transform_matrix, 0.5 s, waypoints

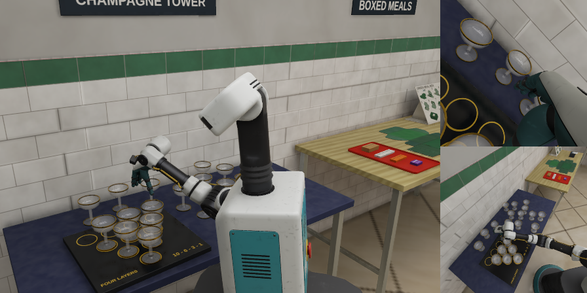R 569 -557 168, 0 0 -100, 87 -49 0, 96, tips 15 -12 123, 21 106 124, 4 107 126, -12 107 122, -28 101 104. Base. Camera -69 692 825, 23 -91 -33, -97 -25 0
matrix: 0.491 0.871 -0.002 0.569 0.871 -0.491 -0.001 -0.557 -0.002 -0.001 -1.000 0.168; gripper: 0.096; thumb: 0.015 -0.012 0.123; index: 0.021 0.106 0.124; middle: 0.004 0.107 0.126; ring: -0.012 0.107 0.122; little: -0.028 0.101 0.104
base: 0.000 0.000 0.000

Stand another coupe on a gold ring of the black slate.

matrix: 0.464 0.886 -0.002 0.561 0.886 -0.464 0.000 -0.584 -0.001 -0.002 -1.000 0.165; thumb: 0.015 -0.011 0.123; middle: 0.004 0.108 0.125; little: -0.029 0.105 0.101
